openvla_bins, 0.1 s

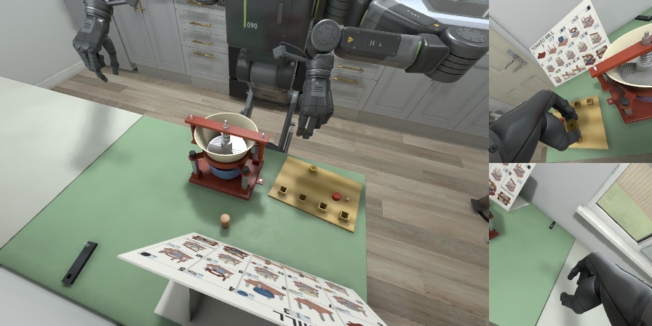R -397 -262 639, -3 65 76, -33 71 -62, 16, tips 15 25 124, 15 69 125, 7 44 74, -10 40 66, -21 39 60. L 159 -90 602, -3 65 76, 7 -76 65, 17, tips 15 -25 124, 23 -55 125, 7 -59 126, -10 -42 56, -22 -42 51. Base. Camera 562, 3 -65 -76

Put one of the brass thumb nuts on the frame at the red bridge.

128 128 128 128 128 128 43 128 128 128 128 128 128 128 128 128 128 128 128 128 128 128 115 117 121 128 128 128 4 128 128 128 128 128 128 128 128 128 128 128 128 128 128 128 128 128 128
